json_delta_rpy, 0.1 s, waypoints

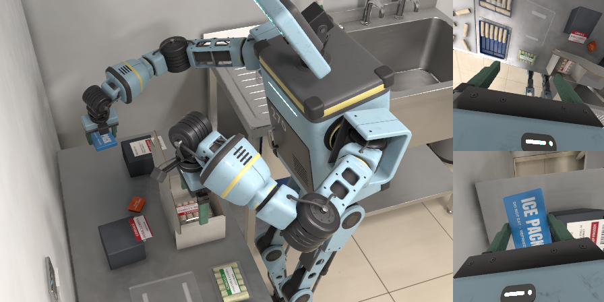R 574 -425 118, 1 -28 -96, -100 -7 1, 75. L 466 233 403, 0 0 -100, 0 -100 0, 110. Base. Camera 731 1056 1329, -29 -69 -67, -92 39 0

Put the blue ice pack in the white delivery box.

{"right": {"position": {"x": -80.0, "y": 37.8, "z": 73.2}, "rotation": {"roll": 10.7, "pitch": 1.6, "yaw": 8.8}, "grip": 0.64}, "left": {"position": {"x": -0.1, "y": 0.0, "z": -0.2}, "rotation": {"roll": 0.1, "pitch": 0.1, "yaw": 0.0}}, "base": {"forward": 0.1, "left": 0.2, "turn_left": 0.0}}
